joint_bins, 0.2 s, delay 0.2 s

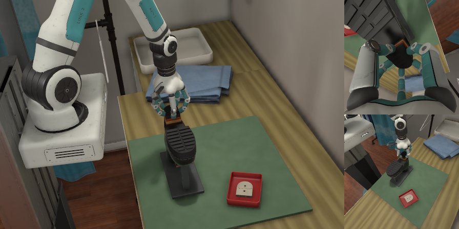R joints -44 31 126 0 23 -53, 355 288 1052, 0 0 -100, -13 99 0, 54, tips 0 -35 145, 29 -9 145, 21 27 146, -21 28 145, -29 -9 146. Torso joints 913. Base. Camera 346 -1036 1988, 1 81 -59, 99 -8 -9

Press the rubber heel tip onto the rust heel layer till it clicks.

128 131 127 128 126 128 62 128 128 128 129 131 127 130 126 127 126 126 127 127 132 128 128 128 128 128
